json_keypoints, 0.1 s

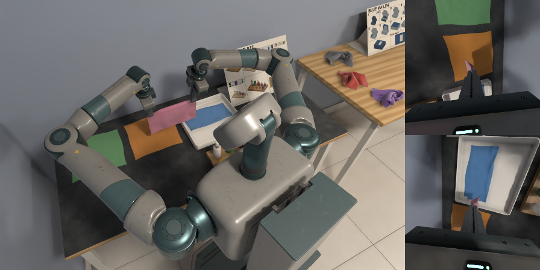R 626 -197 997, 29 3 -96, -94 19 -28, 3. L 667 12 997, 25 -13 -96, 94 -18 27, 2. Base. Camera -184 315 1810, 55 -38 -75, -60 -80 -4
{"right": {"points": [591.4, -201.0, 1111.6, 636.7, -199.3, 999.9, 615.4, -195.1, 993.6]}, "left": {"points": [637.2, 28.3, 1112.4, 677.8, 10.1, 1000.4, 656.6, 14.3, 994.3]}, "base": [0.0, 0.0, 0.000]}

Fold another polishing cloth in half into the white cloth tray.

{"right": {"points": [605.8, -258.0, 1109.5, 656.5, -258.1, 1000.1, 634.4, -253.7, 992.5]}, "left": {"points": [651.5, -29.0, 1110.5, 697.5, -48.9, 1000.8, 675.4, -44.6, 993.3]}, "base": [-0.1, -0.1, 0.000]}
